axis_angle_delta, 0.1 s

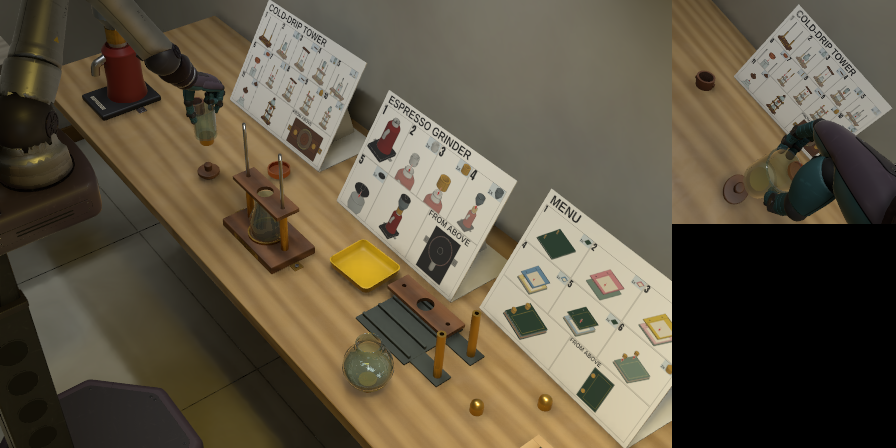R 533 236 187, 0 0 -100, 96 27 0, 49, tips 15 13 124, 24 78 125, 7 78 125, -10 43 56, -22 42 51. Base. Camera -268 -1391 1377, 45 61 -65, 81 -59 0

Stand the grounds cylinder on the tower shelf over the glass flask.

position: 1.9 -6.7 1.1; rotation: -0.01 0.02 -1.00 3.5; gripper: 3.5; thumb: 0.1 1.8 -0.2; index: -0.1 -0.9 -0.1; middle: 0.0 -0.9 -0.2; ring: 0.0 0.0 0.0; little: 0.0 0.0 0.0
base: 0.0 0.0 0.0
